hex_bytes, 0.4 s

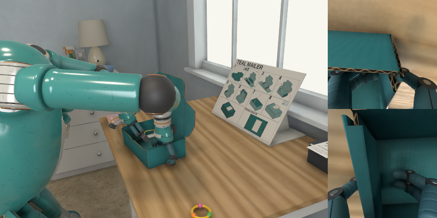R -29 522 868, 0 100 1, -48 -1 88, 40, tips 0 -29 130, 12 28 130, -12 28 131. L -140 505 1050, 34 92 17, -48 2 88, 16, tips 0 18 127, 12 -15 130, -12 -14 129. Base. Camera 524, -2 34 94, 100 7 0

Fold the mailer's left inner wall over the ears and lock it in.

800800800800800800A27800800800800800800800800800800800800800800800FEC8007E67F48008237EB8008247EB800800800
